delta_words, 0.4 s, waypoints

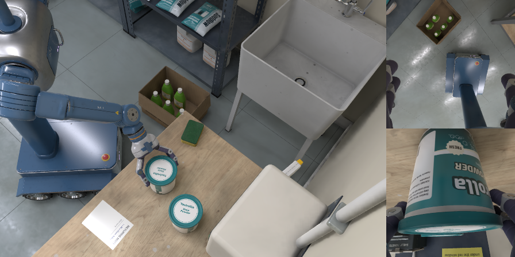R -78 1119 445, 45 73 -51, 75 -1 66, 99, tips 0 -61 146, 12 55 147, -12 57 147. L -148 902 1152, 0 100 0, 7 0 -100, 126, tips 0 75 145, 12 -74 147, -12 -74 147. Camera 1223, 3 88 48, 100 -3 0

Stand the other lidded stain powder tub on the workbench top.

R right 1 down 1 tipaway 0 open 27t500481498i500519499m500517499 L right 1
